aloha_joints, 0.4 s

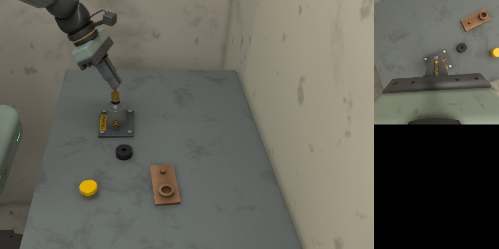R joints -95 -21 -61 136 -61 49 -91, 415 81 136, 49 -14 -86, -28 -96 0, 8. Torso joints 436. Base. Camera 485 -790 684, 11 78 -61, 99 -8 6
[-1.663, -0.375, -1.065, 2.379, -1.058, 0.861, -1.592, 0.07, 0.436, 0.000, 0.000, 0.000]

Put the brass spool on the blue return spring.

[-1.672, -0.344, -1.096, 2.396, -1.069, 0.815, -1.574, 0.00, 0.436, 0.000, 0.000, 0.000]
